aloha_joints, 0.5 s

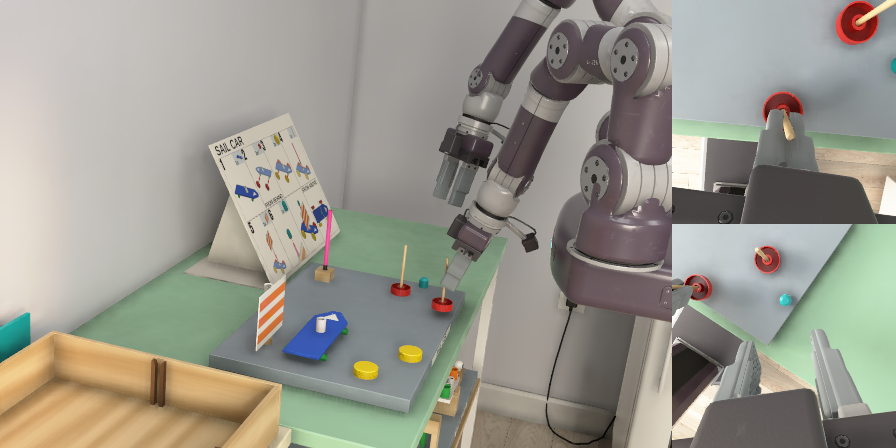R joints 13 1 32 120 37 22 -92, 367 -206 207, 18 19 -96, 71 -70 0, 42. L joints -54 -3 84 72 -49 20 96, 319 -65 91, 34 -3 -94, -5 -100 1, 3. Torso joints 755. Base. Camera 91 1425 642, 28 -91 -30, -95 -31 9
[-0.935, -0.054, 1.469, 1.257, -0.855, 0.350, 1.678, 0.04, 0.220, 0.020, 0.565, 2.095, 0.641, 0.390, -1.600, 0.45, 0.755, 0.000, 0.000, 0.000]

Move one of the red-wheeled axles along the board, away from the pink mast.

[-0.925, -0.026, 1.488, 1.224, -0.880, 0.339, 1.676, 0.00, 0.220, 0.020, 0.566, 2.095, 0.642, 0.390, -1.601, 0.45, 0.755, 0.000, 0.000, 0.000]
